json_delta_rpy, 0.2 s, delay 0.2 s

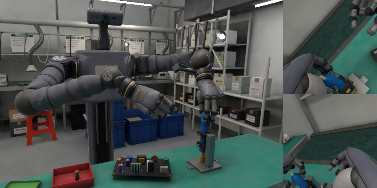R 622 85 221, 0 83 -56, 100 0 0, 16, tips 15 25 125, 15 69 125, 7 44 74, -10 40 66, -21 39 59. L 617 225 177, 0 0 -100, -96 27 0, 21, tips 15 -29 124, 24 -65 125, 6 -65 126, -10 -40 59, -21 -40 54. Base. Camera 1148 -252 381, -90 39 -18, 40 92 0

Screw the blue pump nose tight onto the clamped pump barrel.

{"left": {"position": {"x": -0.4, "y": 0.4, "z": -0.2}, "rotation": {"roll": 0.0, "pitch": 0.0, "yaw": -18.5}, "grip": 0.06, "little": {"little_x": -0.2, "little_y": -0.4, "little_z": -1.4}}}
